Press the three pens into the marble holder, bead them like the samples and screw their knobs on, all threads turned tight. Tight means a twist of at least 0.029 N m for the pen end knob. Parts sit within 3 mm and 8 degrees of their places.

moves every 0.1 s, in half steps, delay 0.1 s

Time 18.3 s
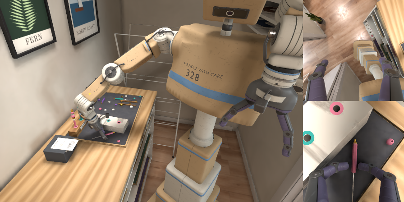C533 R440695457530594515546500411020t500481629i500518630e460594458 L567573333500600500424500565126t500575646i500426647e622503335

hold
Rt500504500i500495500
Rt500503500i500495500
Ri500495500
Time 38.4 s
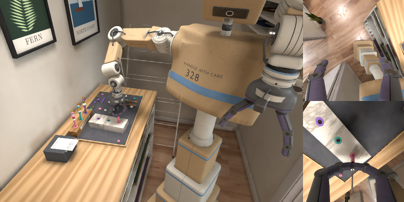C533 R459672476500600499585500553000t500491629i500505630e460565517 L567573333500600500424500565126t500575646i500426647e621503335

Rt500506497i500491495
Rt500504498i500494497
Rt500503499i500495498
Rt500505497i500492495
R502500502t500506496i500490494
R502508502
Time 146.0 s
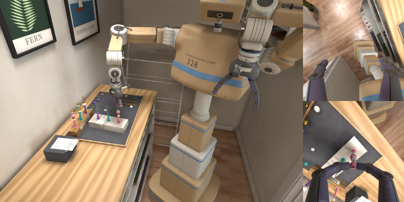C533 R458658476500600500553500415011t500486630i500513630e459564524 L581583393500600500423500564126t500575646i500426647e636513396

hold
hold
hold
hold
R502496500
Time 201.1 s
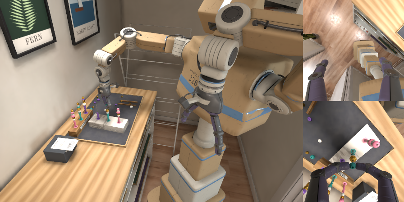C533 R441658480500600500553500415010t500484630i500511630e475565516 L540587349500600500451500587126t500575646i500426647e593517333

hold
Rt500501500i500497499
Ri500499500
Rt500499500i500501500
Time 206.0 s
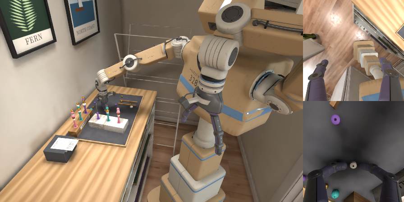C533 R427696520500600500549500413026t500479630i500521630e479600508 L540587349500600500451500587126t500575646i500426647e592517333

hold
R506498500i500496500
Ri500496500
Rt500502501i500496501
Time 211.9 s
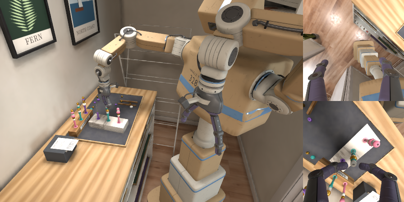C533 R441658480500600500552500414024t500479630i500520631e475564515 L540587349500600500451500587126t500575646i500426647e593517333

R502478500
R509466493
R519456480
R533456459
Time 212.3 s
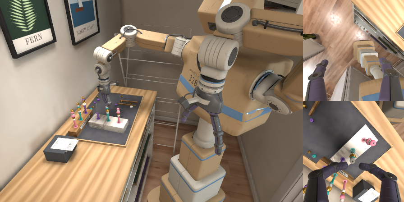C533 R442652478500600500552500414024t500479630i500520631e475561516 L540587350500600500451500587126t500575646i500426647e593517333

R551466434
R562468419e496474450
R562462419e500462444
R553458434e502466452
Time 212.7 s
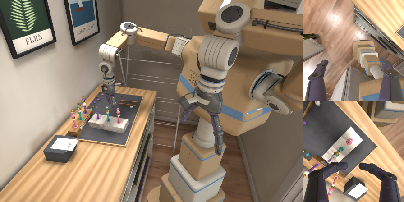C533 R454644462500600500552500414024t500479630i500520631e475555507 L540587349500600500451500587126t500575646i500426647e592517333

R537464457e505470463
R520476478e506476475
R509488491
hold
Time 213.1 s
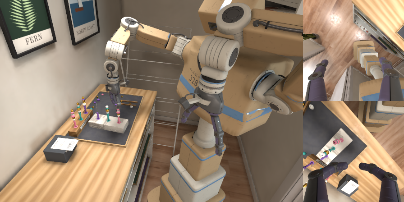C533 R459639455500600500552500414024t500479630i500520631e476550503 L541587349500600500451500587126t500575646i500426647e592517333

hold
R502498502500498500500
hold
hold
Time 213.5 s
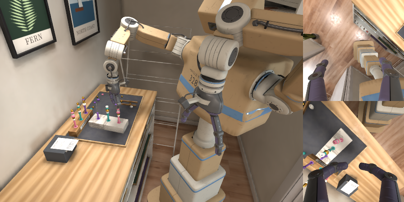C533 R459639455500600500552500415024t500479630i500520631e476550503 L540587349500600500451500587126t500575646i500426647e592517333

B498498502
B494493510
B487486520
B480478531
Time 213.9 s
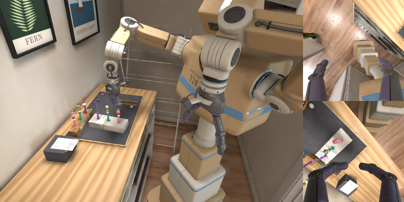C533 R459639455500600501555500417024t500479630i500520631e475550504 L544588351500600500449500586126t500575646i500426647e597517337

B474472540
B470467546
B467462552
B465460555
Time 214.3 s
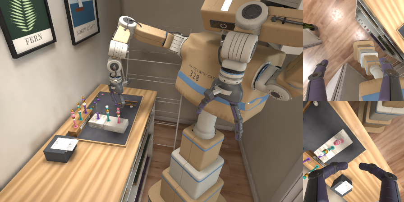C533 R463639457500600500566500425024t500479630i500520631e471550507 L561587366500600500438500578126t500575646i500426647e615517359

B463458558
B465460556
B466461554
B469464549
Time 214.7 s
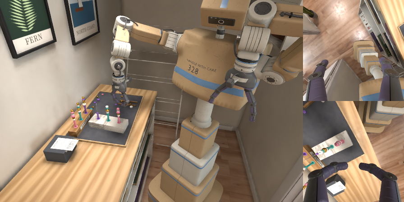C533 R466639459500600500578500437024t500479630i500520631e466550509 L578587387500600500425500566126t500575646i500426647e633517389

B473470542
B479476533
B485483524
B492491513
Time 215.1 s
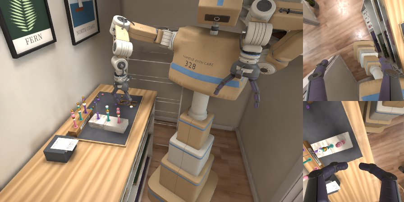C533 R467639461500600500584500446024t500479630i500520631e462550510 L587587401500600500418500558126t500575646i500426647e641518408

hold
hold
hold
hold
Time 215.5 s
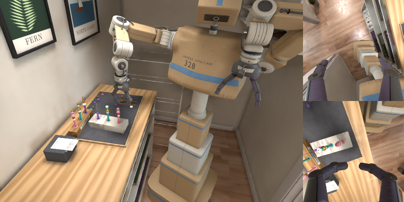C533 R467640460500600500585500447024t500479630i500520631e462550511 L587587401500600500418500557126t500575646i500426647e641517410

hold
R502500504e498520494 L502500504
R502512500e488560497 L502514502e494514500
R502526502e486584497 L502526500e494528500
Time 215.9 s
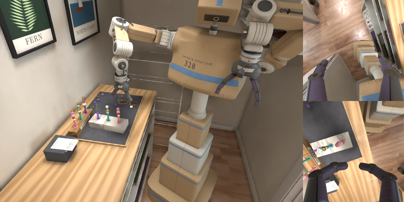C533 R468641461500600500585500447024t500479630i500520631e460556511 L588589402500600500418500557126t500575646i500426647e642519410

R500528502e494564498 L502526502e494530500
R500518502e500532496 L502516504e496522500
R502502502 L502504504
hold
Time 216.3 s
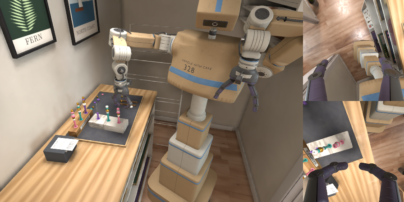C533 R467645461500600500585500447024t500479630i500520631e459564511 L587593402500600500418500557126t500575646i500426647e642523410

hold
hold
R491498517500504500500t500498500i500502500
R477498536500508500500e490486531
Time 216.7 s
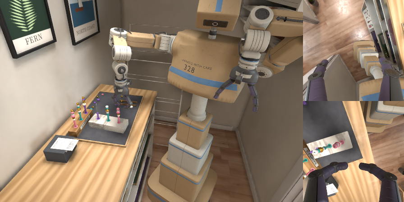C533 R466645462500600500584500446024t500479630i500520631e459564513 L587593401500600500418500557126t500575646i500426647e641523410

R455502560500514500500e486476553
R440508581500520500500e484476574
R431522594500524500500e484488579
R431534592500524500500e486510575
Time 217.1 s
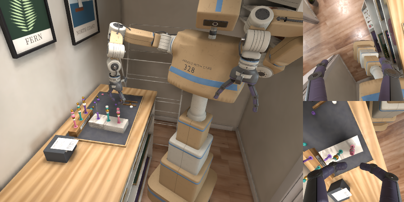C533 R454648478500600500576500435027t500478630i500522631e455560528 L587593402500600500418500557126t500575646i500426647e642523410

R429544592500524500500e488528571
R429548590500524502500e489542569
R429550592500524502500e495540561
R431552594500524502500e500532550
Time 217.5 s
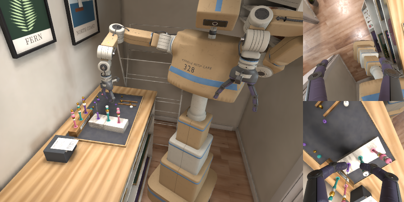C533 R438659498501600500562499422027t500478630i500522631e453567545 L587593402500600500418500557126t500575646i500426647e641523410

R433550590500524502500e501534542
R431550590500526502500e503538532
R431550590500524502500e500540524
R431550592500524502500
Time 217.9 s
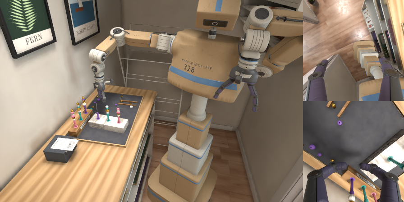C533 R424669515501600500549499413027t500478630i500522631e454573552 L587593402500600500418500557126t500575646i500426647e641523410

R431550592500524502500
R431548588500524502500
R440548575500522502500
R453546562500518502500
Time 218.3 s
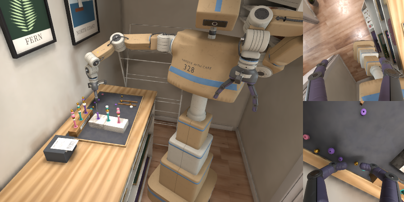C533 R408681535501600500532499405027t500478630i500522631e454581551 L587593402500600500418500557126t500575646i500426647e641523410

R471534540500512502500
R487520515e507546465
R498508504e506528479
R504502500500500502500
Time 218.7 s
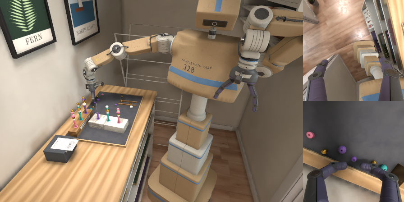C533 R402688543501600500525500403027t500478630i500522631e455594542 L587593402500600500418500557126t500575646i500426647e642523410

hold
hold
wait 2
R506494500
R506494498
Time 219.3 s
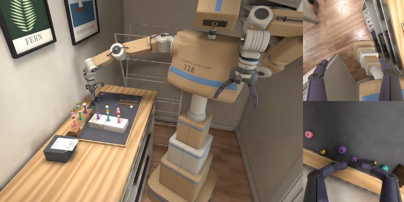C533 R402689542500600500525500403027t500478630i500522631e455594542 L587593402500600500418500557126t500575646i500426647e641523410

hold
hold
R506494502
hold
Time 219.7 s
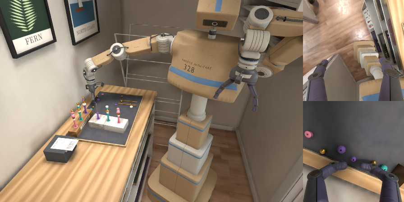C533 R402689542500600500525500403027t500478630i500522631e455594542 L587593402500600500418500557126t500575646i500426647e641523410

R506500502
R508510501
R508520501
R506526502
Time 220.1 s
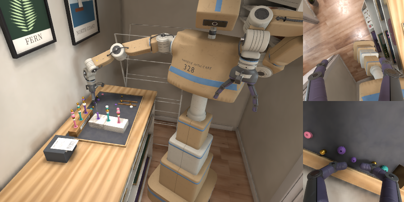C533 R402691542500600500525500403027t500478630i500522631e455596541 L587593402500600500418500557126t500575646i500426647e641523410

R506524502
R506516500
R504506500
R504500502
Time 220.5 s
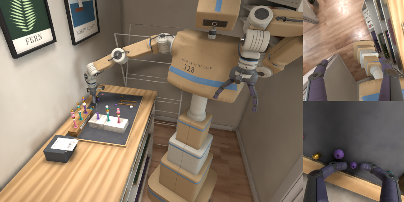C533 R403696542500600500525500403027t500478630i500522630e457601539 L587593402500600500418500557126t500575646i500426647e641523410

hold
Rt500500501
Ri500501501
Rt500505501i500496501
hold
Ri500495500
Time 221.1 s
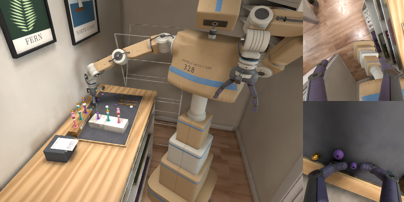C533 R403696542500600500525500403025t500480630i500521631e457601539 L587593402500600500418500557126t500575646i500426647e641523410

Rt500503500i500495500
Ri500495500
Rt500498500i500495500
Ri500495500
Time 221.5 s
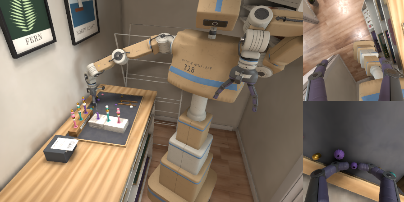C533 R403696543500600500525500403017t500482630i500516630e457601539 L587593402500600500418500557126t500575646i500426647e641523410

Ri500495500
Ri500495500
Ri500495500
Ri500495500
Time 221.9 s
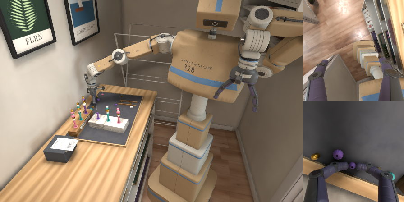C533 R403696542500600500525500403015t500480629i500512630e457601539 L587593402500600500418500557126t500575646i500426647e641523410

hold
Rt500503500i500498499
Rt500504499i500497498
R504494504
R504484502t500504499i500496498
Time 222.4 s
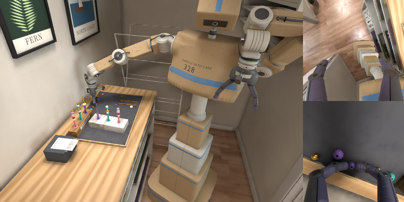C533 R403696542500600500525500403012t500481629i500510630e457601539 L587593402500600500418500557126t500575646i500426647e641523410

R506464496i500497499
R511440485500498500500t500502499
R518420471500494500500
R524402454500490500500
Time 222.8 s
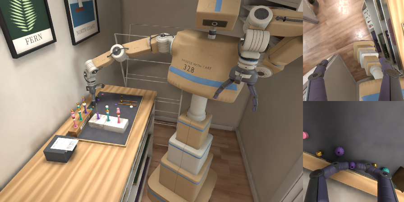C533 R403687540500600500526500403012t500482630i500510630e454589545 L587593402500600500418500557126t500575646i500426647e642523410

R530400442500486500500
R533406433500486498500
R536418419502486498500
R539436407502486498500t500503499i500496498
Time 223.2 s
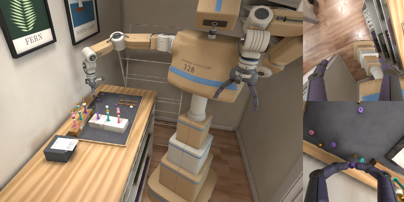C533 R408669529499600499534500406012t500482630i500510630e453578551 L587593402500600500418500557126t500575646i500426647e641523410

R542446396500486498500i500495498e498472448
R544456394500488498500e497470438
R546458392500488500500i500496498e500470430
R544458392500486500500e506466421
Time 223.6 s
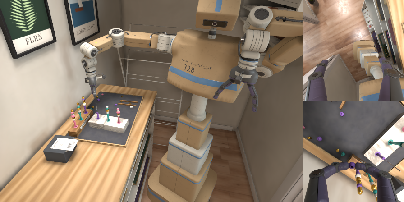C533 R416658507500600500544500410011t500482630i500510631e453572542 L587593402500600500418500557126t500575646i500426647e641523410

R539468407500488498500e510474421
R531482429500492498500
R521494456498494500500
R511504483
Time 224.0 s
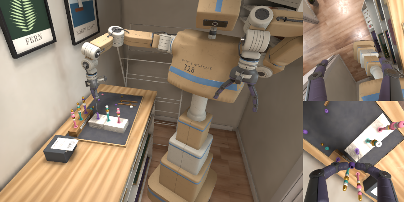C533 R424651485500600500552500414011t500482630i500510631e455566526 L587593401500600500418500557126t500575646i500426647e641523410

R506506498
hold
R502498502
hold
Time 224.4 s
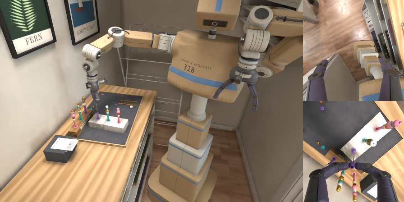C533 R424653484500600500552500415011t500482630i500510631e454567526 L587593402500600500418500557126t500575646i500426647e641523410

hold
hold
hold
R504496504
hold
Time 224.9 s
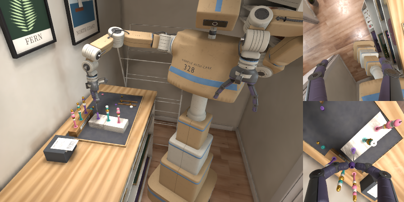C533 R424653484500600500552500415011t500482630i500510631e454567526 L587593402500600500418500557126t500575646i500426647e641523410

hold
hold
R504504498
R506508496
R506510496
